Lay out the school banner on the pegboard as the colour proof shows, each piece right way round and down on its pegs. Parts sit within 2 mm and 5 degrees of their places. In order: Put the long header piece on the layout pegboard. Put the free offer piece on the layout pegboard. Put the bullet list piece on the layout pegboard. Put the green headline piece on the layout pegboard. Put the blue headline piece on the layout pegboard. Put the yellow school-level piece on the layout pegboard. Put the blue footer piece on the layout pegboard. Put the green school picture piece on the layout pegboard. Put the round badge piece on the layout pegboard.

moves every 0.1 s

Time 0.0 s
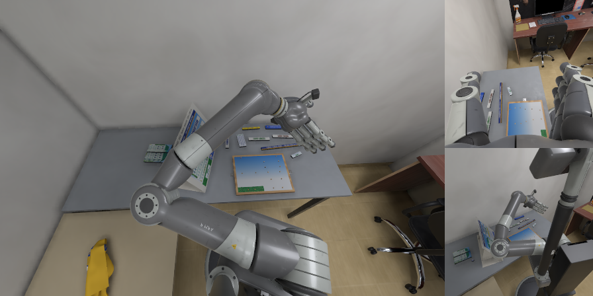C556 R580611349586550509500518402153t500408676i530590678m500590678r470590678e453613281

hold
Ri500503499r500503499
Ri500513494r500513494
Ri500520490r500520490
Ri500528482r500528482
Ri500522485r500522485
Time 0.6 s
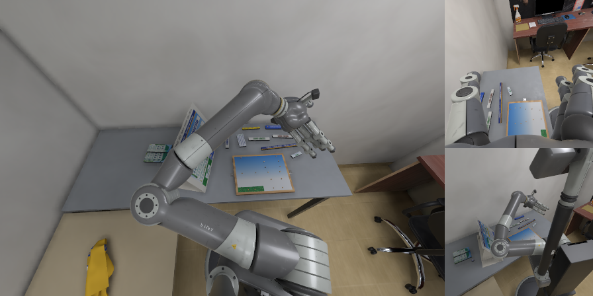C556 R580611349586550509500518402153t500407676i530613666m500590678r470613666e453613281

Ri500515489r500515489
Ri500508494r500508494
hold
Rt500501500m500499500
Rt500509500m500491500
R500499500t500512500m500488500
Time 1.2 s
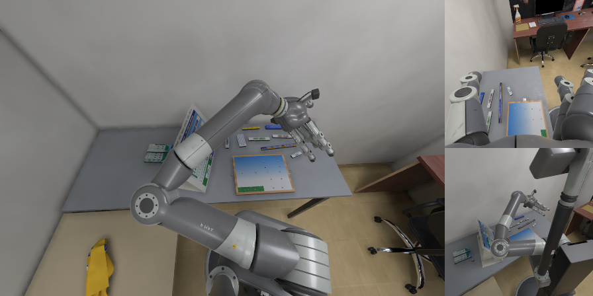C556 R580611349586550509500518402149t500412677i530625657m500585679r470625657e453613281

Rt500511500m500489500
Rt500509499m500490499
Rt500508499m500489499
Rt500507500m500489500
Rt500507500m500488500
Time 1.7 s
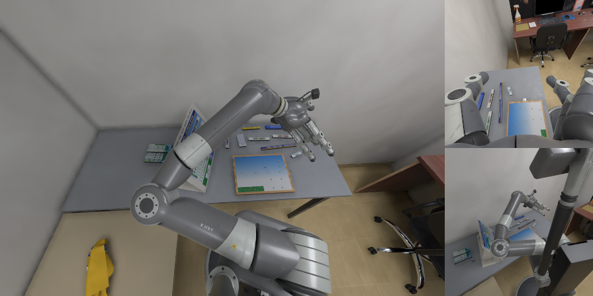C556 R580611349586550509500518402119t500426676i530625657m500567678r470625657e453613281

Rt500507500m500488500
R501497500t500508500m500488500
R501492500t500508500m500488500e500492500
R500485500t500508500m500488499e500485500
R500479499t500509499m500488494e500480500
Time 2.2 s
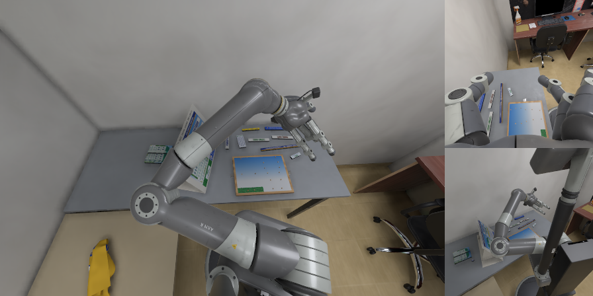C556 R580610349586550509500518402090t500436676i530625657m500549677r470625657e453614281

R500475499t500509500m500488489e500477500
R500475500t500510500m500487484e500476500
R501477500t500510500m500489487e500477500
R501479500t500510499m500490492e500479500
R500481500t500511493m500492498e500481500
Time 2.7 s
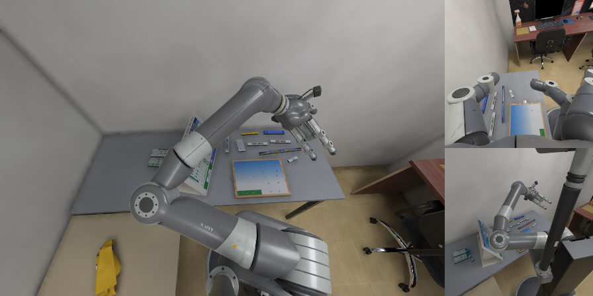C556 R580609349586550509500518402058t500449676i530625657m500530660r470625657e453613281

R500480500t500512488e500481500
R500482500t500512484e500482500
R501482500t500512487m500498500e500482500
R501484500t500509492e500484500
R500485500t500507497e500485500
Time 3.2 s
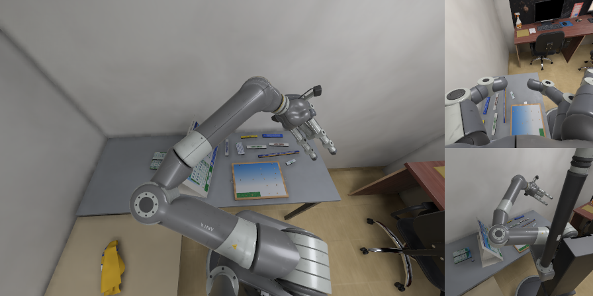C556 R580608349586550509500517402035t500467657i530625657m500526660r470625657e453612281

R500487500t500506500e499486500
R500491500t500495504i500499501m500496499r500499501e499489499
Rt500503501i500499500m500500499r500499500
Ri500499500m500501500r500499500
Ri500501499r500501499
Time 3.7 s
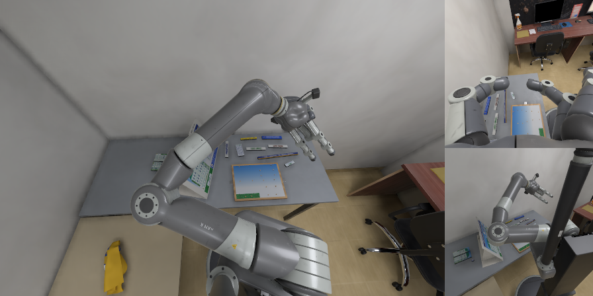C556 R580610349586550509500518402031t500471659i530623658m500525660r470623658e453613281

hold
hold
hold
R502501500499500500500
R504503500497500500500
R506505500495500500500
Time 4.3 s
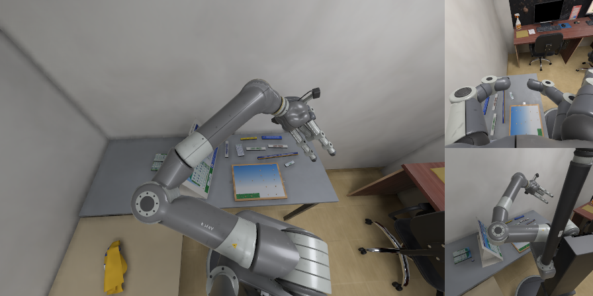C556 R581611349586550507500514401031t500472658i530625656m500526660r470625656e454613282

R509508501492499500500
R512511501490499500500
R514513501488499500500e506497514
R516515501486498501500e507497516
R518518501484497501500e509496518
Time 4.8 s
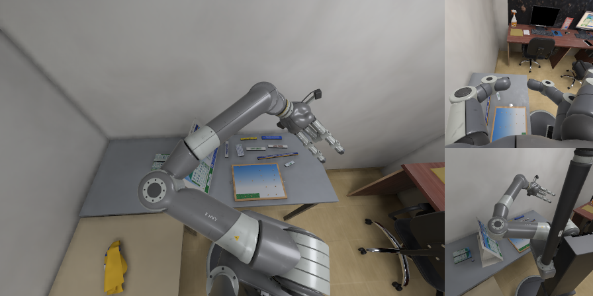C556 R588618350586551499502495400031t500472658i530625656m500526660r470625656e456611288

R520521500482497502500e510494519
R521524499480497503500e511493520
R523526499479496504500e513493522
R524529498478495505500
R524532497476494506500
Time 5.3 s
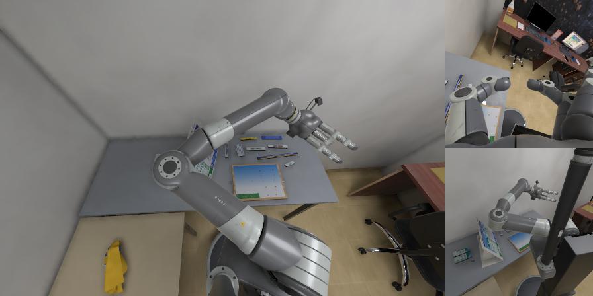C556 R601634349583553483512453412031t500472658i530625656m500526660r470625656e464608301

R524534496475493507500
R524536495474493509500e520493525
R522539494474492511500e524492526
R521541494474490513500e526489525
R520543493474489515500
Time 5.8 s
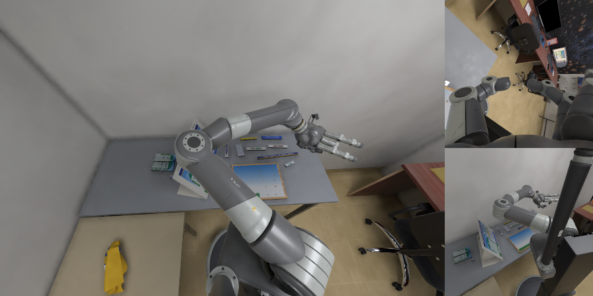C556 R613655345576556468536422450031t500472658i530625656m500526660r470625656e476603315

R517544493475488516500
R514546494476487518500
R511546494476486519500
R509547494477485520500
R505547496480484521500
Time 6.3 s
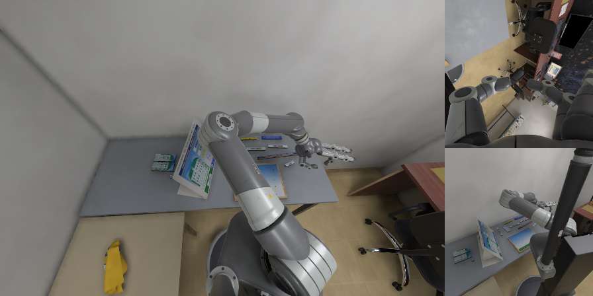C556 R620681342565563458570429501031t500472658i530625656m500526660r470625656e494597327

R501546498481483523500
R497544501483482523500
R495542503486481523500
R492540505488481523500
R490538508490481523500
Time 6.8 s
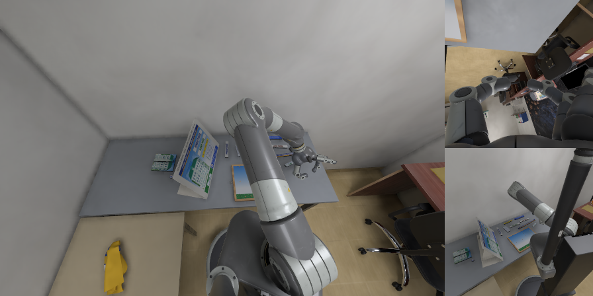C556 R617705343550575457584471546031t500472658i530625656m500526660r470625656e514591335

R488537511493481523500
R487534513495481522500
R486530515497482521500
R484526518499482520500
R484521521501482518500
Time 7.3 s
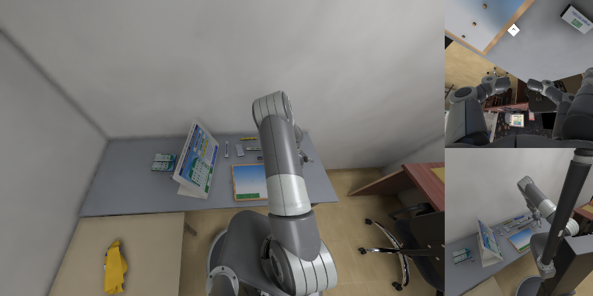C556 R608723352532588465565506576031t500472658i530625656m500526660r470625656e534586338

R484517522502482517500
R485513525503482516500
R486510526505483515500
R488506527506484514500
R489502527506484512500
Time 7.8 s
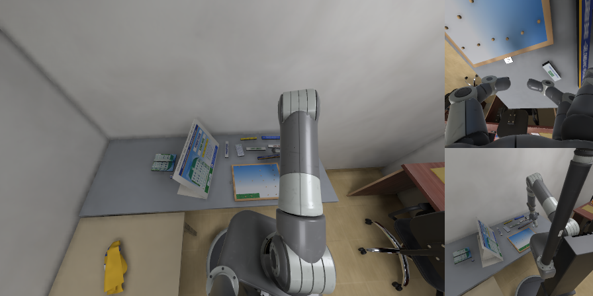C556 R600729367516596479533515593031t500472658i530625656m500526660r470625656e551582337

R490499527507485510500
R491496527508486509500
R493494527508487508500
R495493525507488507500
R496492523507489505500
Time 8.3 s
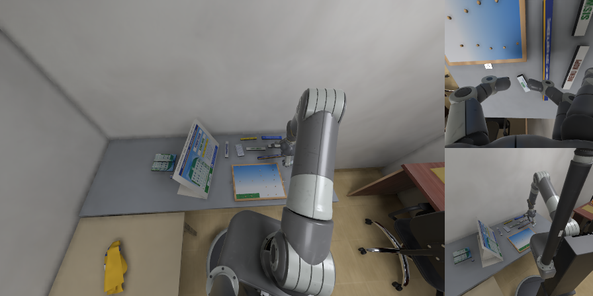C556 R596726382505600495505505600031t500472658i530625656m500526660r470625656e563579333

R497490522507490504500
R498490519506492504500
R500491517506493503500
R500492515505493502500
R499492513504494502500
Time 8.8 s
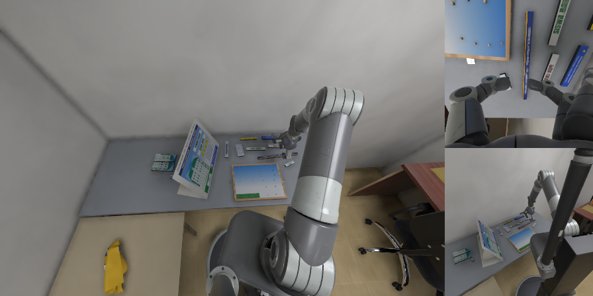C556 R595721392500600505490495599031t500472658i530625656m500526660r470625656e570576330

R500494509504496501500
R500496506503498501500
R500497503501499501500
R500499502
hold
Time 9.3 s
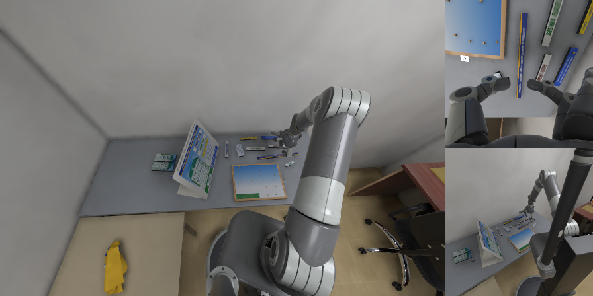C556 R595719395499600509487491599031t500472658i530625656m500526660r470625656e572575329

hold
hold
B497500500
B488500500
B477500500
B473500500
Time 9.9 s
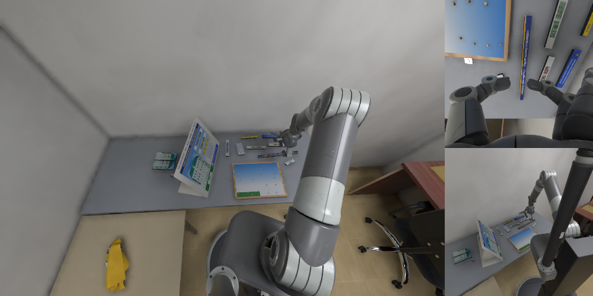C556 R594720394499600508487492599031t500472658i530625656m500526660r470625656e572575328

B481500500
hold
hold
hold
hold
